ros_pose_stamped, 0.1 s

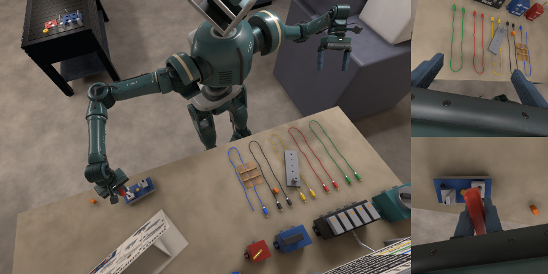R 219 -661 141, 1 -1 -100, 15 -99 1, 16. L 343 339 321, 58 -45 -68, -42 -88 23, 110. Base. Camera 667 -466 1025, -45 22 -87, 56 83 -7
right_pose: {position: {x: 0.2189, y: -0.6612, z: 0.1407}, orientation: {x: 0.997, y: 0.074, z: 0.005, w: 0.004}}
right_gripper: {position: 0.0158}
left_pose: {position: {x: 0.3431, y: 0.3390, z: 0.3210}, orientation: {x: 0.902, y: -0.159, z: 0.355, w: 0.188}}
left_gripper: {position: 0.1100}
base: {forward: 0.0000, left: 0.0000, turn_left: 0.000}

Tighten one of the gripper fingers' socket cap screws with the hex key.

right_pose: {position: {x: 0.2187, y: -0.6610, z: 0.1408}, orientation: {x: 0.999, y: -0.043, z: 0.001, w: 0.001}}
right_gripper: {position: 0.0002}
left_pose: {position: {x: 0.3431, y: 0.3391, z: 0.3212}, orientation: {x: 0.902, y: -0.159, z: 0.355, w: 0.188}}
base: {forward: -0.0002, left: -0.0001, turn_left: 0.000}
